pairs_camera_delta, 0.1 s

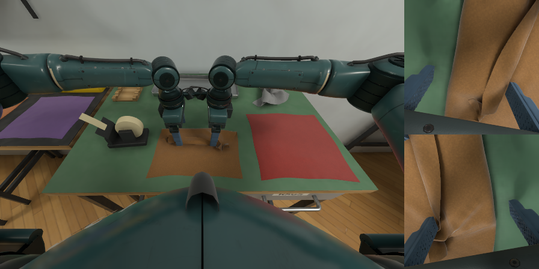R 36 -12 502, -7 65 76, 0 -76 65, 94. L -75 -14 506, 7 63 77, -1 77 -63, 94. Base. Head 0 50. Camera 1226, 0 -64 -77

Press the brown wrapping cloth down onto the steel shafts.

R: position x=+0 y=+6 z=+0 rotation rx=-0.1 ry=+0.1 rz=+0.1 | L: position x=+0 y=+6 z=+0 rotation rx=-0.1 ry=+0.0 rz=+0.0 | base forward=+0 left=+0 turn_left=+0.0 | head pan=+0.1 tilt=+0.0
